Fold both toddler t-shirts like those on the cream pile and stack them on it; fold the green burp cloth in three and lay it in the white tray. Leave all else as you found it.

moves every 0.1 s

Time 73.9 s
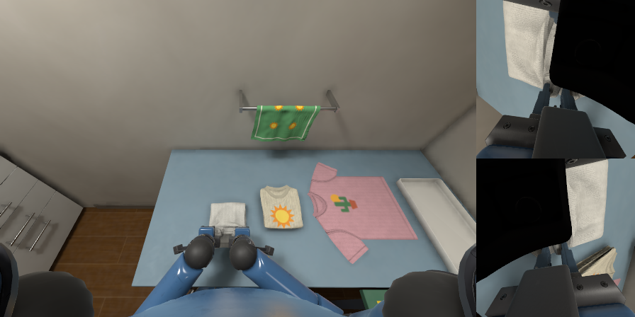C552 R502696307501588547502453588024e566657235 L472696308501588547498547412024e421651219 E500552

R500498497498500500500 L500499496498500500500
R500497495497500501500 L499498495496500500500
R500497493495499501500 L500497493495500500500
R500498491493499500500 L500498491494500500500
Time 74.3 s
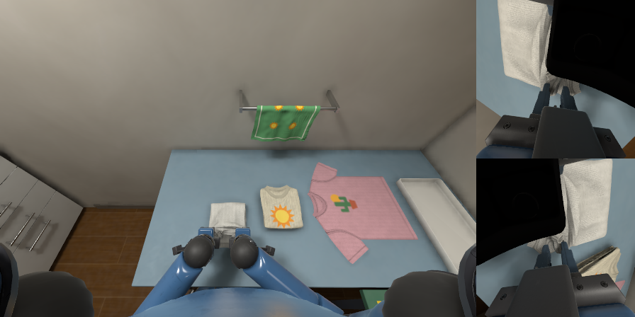C552 R502695305500591542502458591024e566657235 L472695306501591542498542409024e421652220 E500552

R499499491493500500500 L500499491493501500500
R500500492493500500500 L500500492493500500500
R500500492492500500500 L500500492492500500500
R500500492492500500500 L500500492492500500500
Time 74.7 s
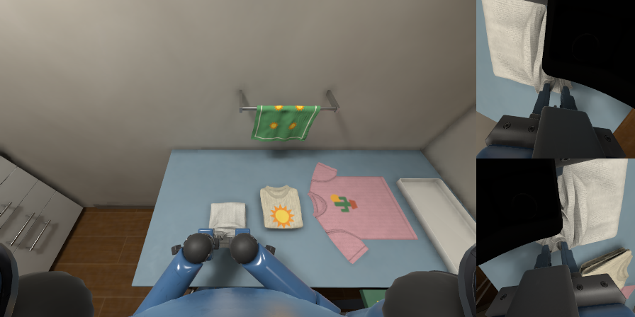C552 R502695301500595530502470595024e564657236 L471695302501595530498530405024e423652221 E500552

R500499491492500500500 L500499492492500500500
R500498489492500500500 L500498489492500500500
R500497488493500500500 L500497487493500500500
R500495491495500500500 L500494491495500500500
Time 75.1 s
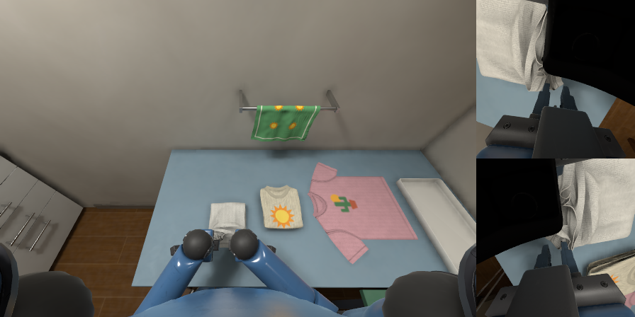C552 R502694296500598520502480598024e562658237 L471694297501598520497520402024e425653222 E500552

R500492495496500500500 L500492495497500500500
R500489498 L500489499
R500487500 L500487501499500500500
R500486502 L500487502
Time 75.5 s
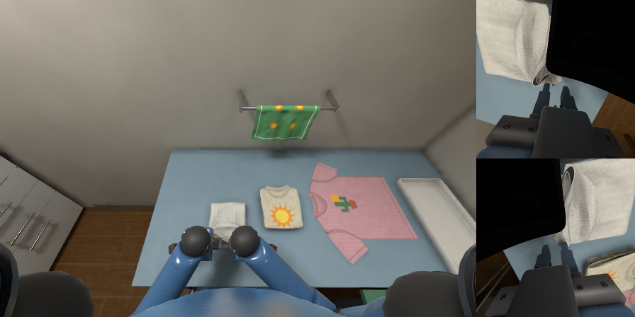C552 R502690296500599517502483598024e561658238 L471690297501598518497518402024e427654223 E500552

R500488504 L500488504
R500491506 L500490506
R500493507 L500493507
R500495506 L500495505
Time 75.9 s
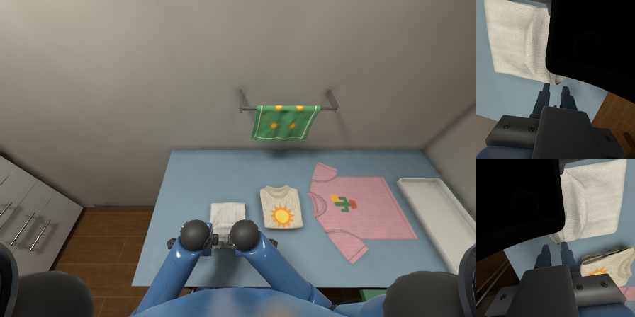C552 R502685298500599517502483598024e558658240 L471685299501598518498518402024e430655226 E500552

R500497504 L500497504
R500498502 L500498502
hold
hold
hold
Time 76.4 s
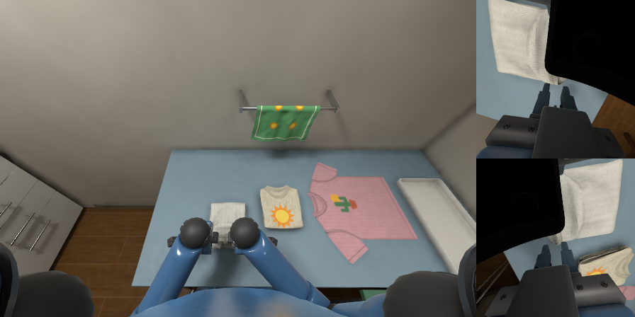C552 R502684299500599517502483599024e557659241 L471684300501598518498518402024e431656227 E500552

hold
R500500504500500500512 L500500504500500500512
R500499509 L501499509
R500498515 L501498515499500500500
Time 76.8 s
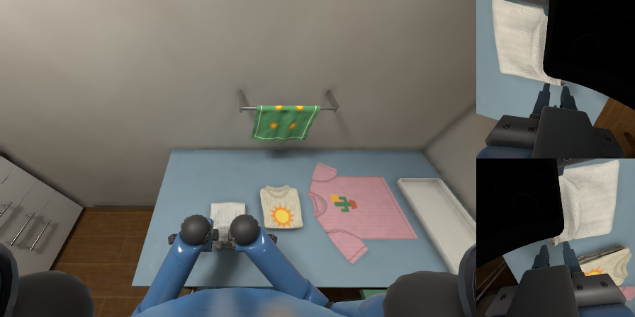C552 R502684302500599517502483599036e556659242 L472684303501598517497517402024e432656229 E500552

R500498521499500500500 L502498521
R500499527 L502498527499500500500
R500499531499501499500 L501499531498500501500
R500499533498501499500 L501499533498499501500
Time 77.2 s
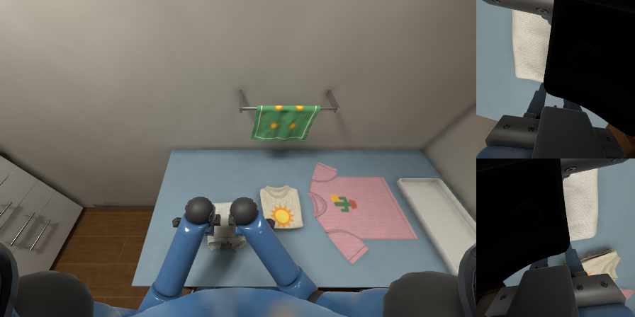C552 R502684314501599515503485599036e549659248 L472684315500599515497515401036e439658239 E500552

R500500533498500500500 L501500533498499500500
R501502532497500500500 L501502533497500500500
R501504531495500500500 L501506532495500500500
R500507531494500500500 L500509531494500500500
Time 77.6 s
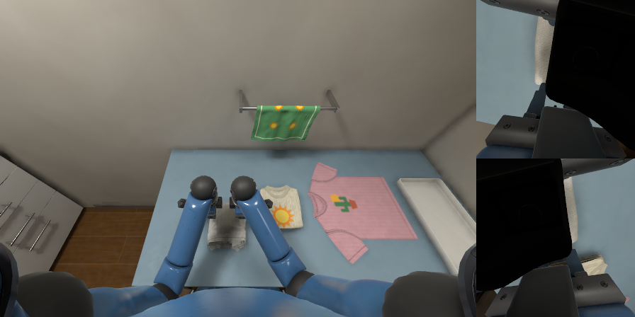C552 R503685329500600508502492600036e542657259 L473686329500600508498508400036e446659254 E500552

R500510529494500500500 L500510529494500500500
R500512524495500500500 L500510523495500500500
R500512518497500500500 L500511517497500500500
R500510511498500500500 L500510511498500500500
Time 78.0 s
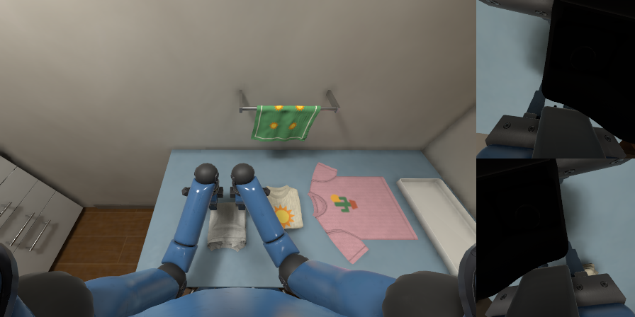C552 R503691338500600501502499600036e539655269 L473691339500600501498501400036e450657265 E500552

R500507506 L500507506
R500503503 L500503503
L500501501500500500500
hold
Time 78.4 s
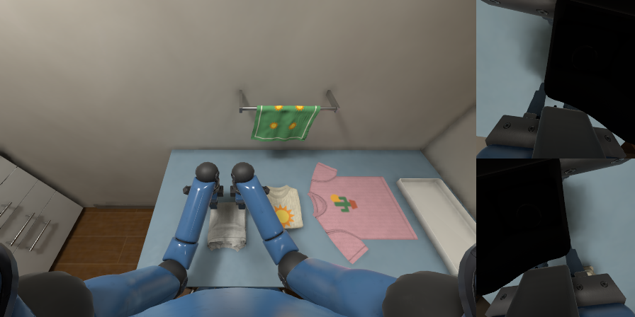C552 R503692340500600500502500600036e538654271 L473692340500600500498500400036e450656267 E500552

hold
R500502499499500500500 L500502499
R500505499 L501504498499500500500
R500508499498500500500 L501508497498500500500
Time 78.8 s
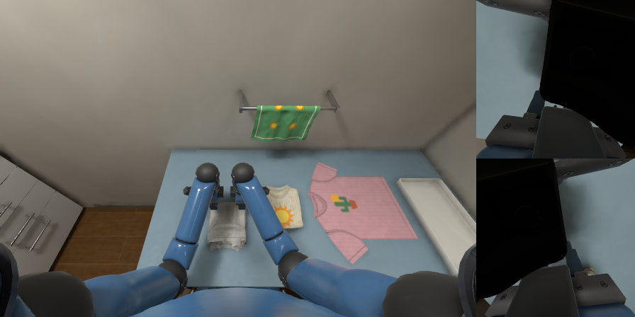C552 R503694339500600499502501600036e538654271 L473694340500600499498499400036e450656267 E500552

R500511499497500500500 L500511497498500500500
R500512499 L500512497498501500500
R500512499498500500500 L500511497497501500500
R500509499498500500500 L500508497
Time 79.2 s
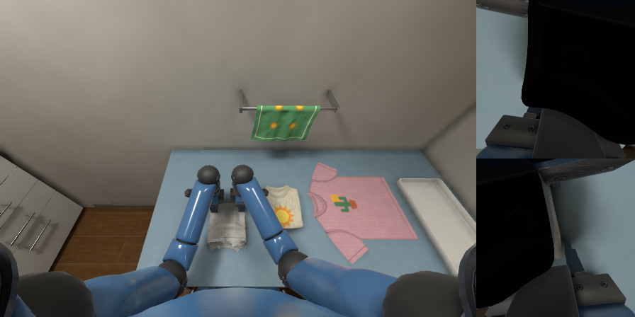C552 R503699339500600495502505600036e538654271 L473699339500600495497495400036e450656267 E500552

R500506499 L500506498
hold
L500502500499500500500
L500501500
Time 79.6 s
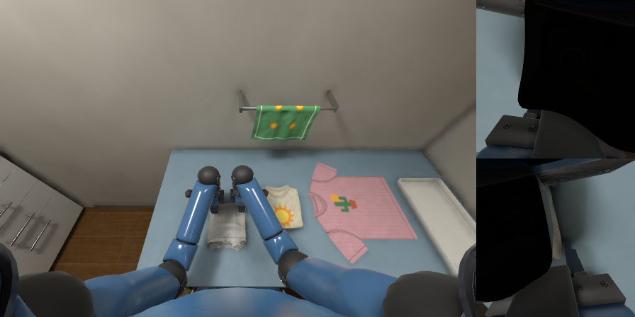C552 R503700339500600495502505600036e538654272 L473700339500600494497494400036e450657267 E500552

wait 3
L500502500
R500502500
hold
L500502499
hold
hold
L499502500
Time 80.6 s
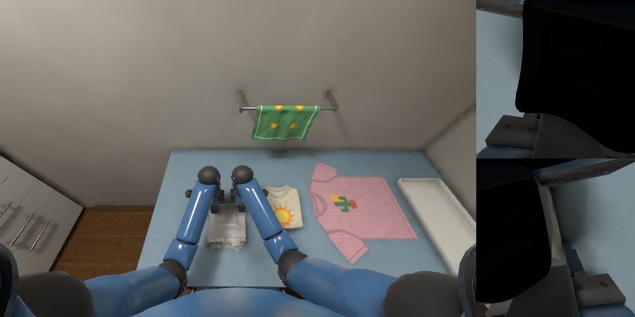C552 R503700339500600495502505600036e538654272 L473700338500600494497494400036e450656267 E500552

hold
R500502499500500500464 L500502499500500500464
R500502497 L500502497
R500502496 L500502496
R500502495 L499502496
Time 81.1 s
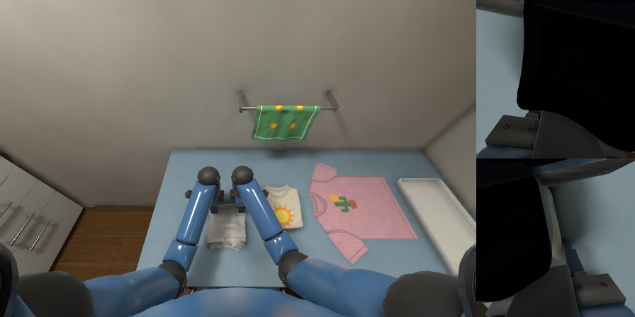C552 R503700338500600495502505600036e538654271 L474700337500600494497494400026e450657266 E500552

R500502495 L499502496
R500502497 L500502496
R500502498 L500503498
hold
